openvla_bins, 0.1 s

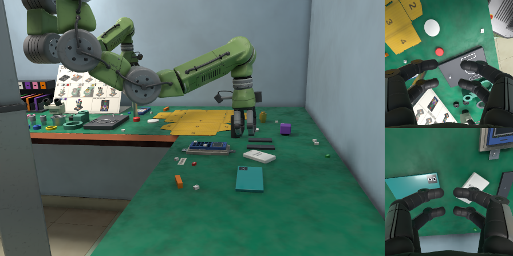R 169 23 998, 12 96 25, 27 -27 92, 13, tips 18 -15 131, 18 15 131, -18 15 130, -18 -14 130. L -297 -216 1539, 4 96 27, -60 24 -77, 34, tips 18 25 130, 18 -25 131, -18 -25 130, -18 25 131. Base. Camera 398, -3 -96 -27

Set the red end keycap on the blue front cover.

128 128 128 128 128 128 27 128 128 128 128 128 128 128 128 128 128 128 128 128 128 128 128 128 128 69 128 128 128 128 128 128 128 128 128 128 128 128 122 150 122
